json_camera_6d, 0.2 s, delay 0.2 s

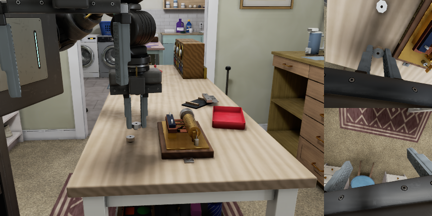R -105 -33 333, 0 95 30, 89 -14 43, 110. L -59 33 657, 0 95 30, 98 -6 18, 22. Camera 307, 0 -95 -30
{"right": {"position": [-0.105, -0.033, 0.333], "rotation": [-0.457, -0.265, 0.849, 0.890, -0.142, 0.434], "gripper": 0.110}, "left": {"position": [-0.059, 0.033, 0.657], "rotation": [-0.193, -0.297, 0.935, 0.981, -0.059, 0.184], "gripper": 0.022}}

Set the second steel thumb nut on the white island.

{"right": {"position": [-0.103, -0.034, 0.334], "rotation": [-0.457, -0.265, 0.849, 0.889, -0.141, 0.435], "gripper": 0.110}, "left": {"position": [-0.064, 0.085, 0.670], "rotation": [0.187, -0.296, 0.937, 0.982, 0.057, -0.178], "gripper": 0.014}}
